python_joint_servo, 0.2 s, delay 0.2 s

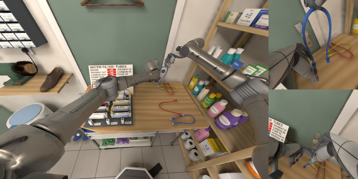R joints 66 50 -46 83 75 -63 37, 806 -213 1171, -7 34 -94, 98 19 0, 0, tips 19 45 124, 19 59 124, 7 49 68, -11 47 60. L joints 76 6 -69 52 46 -58 67, 805 -139 1018, -4 -17 -98, -100 8 3, 20, tips 16 -26 122, 17 -76 123, 7 -47 80, -11 -44 71. Torso joints 831. Base. Head 3 43. Camera 141 2 1534, 72 5 -69, 6 -100 0
right.servo_j([1.158, 0.878, -0.804, 1.440, 1.301, -1.106, 0.644])
right.gripper.move(0.000)
right.move_thumb(0.019, 0.045, 0.124)
right.move_index(0.019, 0.059, 0.124)
right.move_middle(0.007, 0.049, 0.068)
right.move_ring(-0.011, 0.047, 0.060)
left.servo_j([1.329, 0.108, -1.199, 0.910, 0.797, -1.018, 1.162])
left.gripper.move(0.020)
left.move_thumb(0.016, -0.026, 0.122)
left.move_index(0.017, -0.076, 0.123)
left.move_middle(0.007, -0.047, 0.080)
left.move_ring(-0.011, -0.044, 0.071)
torso.move(0.831)
base.move(0.000, 0.000, 0.000)
head.move(0.061, 0.754)

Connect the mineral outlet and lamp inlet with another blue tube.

right.move_thumb(0.023, 0.075, 0.106)
right.move_index(0.025, 0.032, 0.105)
left.servo_j([1.330, 0.105, -1.199, 0.906, 0.800, -1.018, 1.160])
left.gripper.move(0.015)
left.move_thumb(0.017, -0.030, 0.123)
left.move_index(0.017, -0.073, 0.124)
left.move_middle(0.007, -0.047, 0.079)
